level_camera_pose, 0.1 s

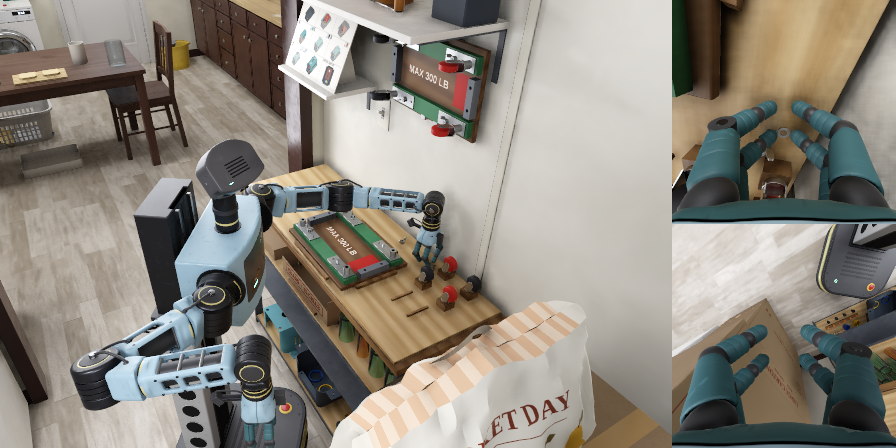R -145 967 650, 1 100 0, -5 0 100, 33, tips 19 -25 131, 19 25 131, -19 25 131, -19 -25 131. L 316 1102 1401, 0 100 0, 71 -1 71, 14, tips 19 15 131, 19 -15 131, -19 -15 131, -19 15 131. Base. Camera 1129, 0 57 82, 100 -1 0
R464742413501600500495500600033t500500500i500500500m500500500r500500500 L579775600500600500571499571014t500500500i500500500m500500500r500500500 B500500500

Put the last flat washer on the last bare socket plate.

Rt500499500 L579776600500600500571499571004t500494500i500505500m500505500r500495500
